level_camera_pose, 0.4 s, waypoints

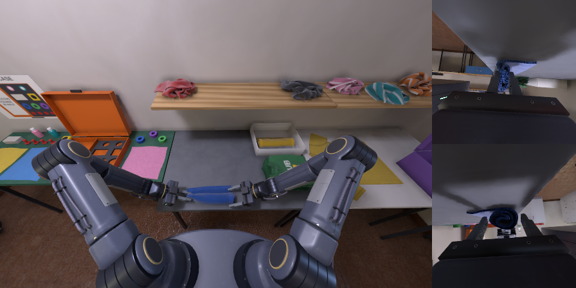R 80 744 294, -84 55 -1, 1 0 -100, 74. L -140 738 295, 85 53 1, -1 0 100, 19. Base. Head 0 48. Camera 773, 0 74 67, 100 0 0
R520686324416555499501500400074 L465684324585553501499500600019 B500500500 E500500

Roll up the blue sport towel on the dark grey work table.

R520685324416554499501500400027 L465685324585553501499500600017 E501500
